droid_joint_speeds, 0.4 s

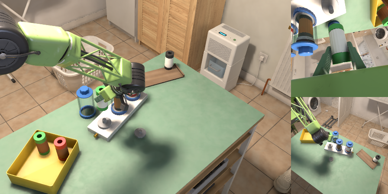R joints 9 43 90 40 72 -131, 886 15 196, -15 65 -75, -98 -18 4, 44. Torso joints 658. Base. Camera 409 -748 1054, 50 52 -69, 74 -67 3

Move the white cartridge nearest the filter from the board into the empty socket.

[0.00, 0.14, 0.06, 0.03, -0.11, -0.31, 0.67, 0.001, 0.000, 0.000, 0.000]
